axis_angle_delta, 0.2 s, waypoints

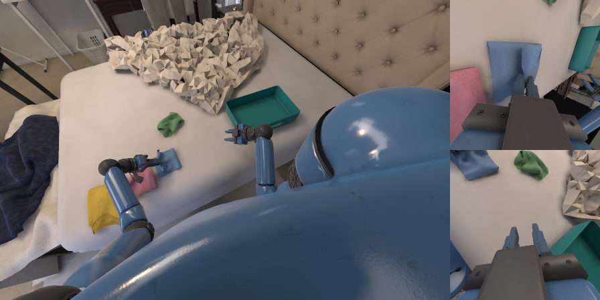R 481 -245 138, 62 44 -65, 77 -49 41, 31. L 546 142 59, 12 -71 -70, -11 -71 70, 8. Base. Camera 88 -29 809, 42 -22 -88, -45 -89 0

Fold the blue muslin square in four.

right position: 0.0 0.0 0.0
left position: 0.0 0.2 -0.2; rotation: 0.95 0.06 0.30 0.2; gripper: 0.6
base: 0.0 0.0 0.0
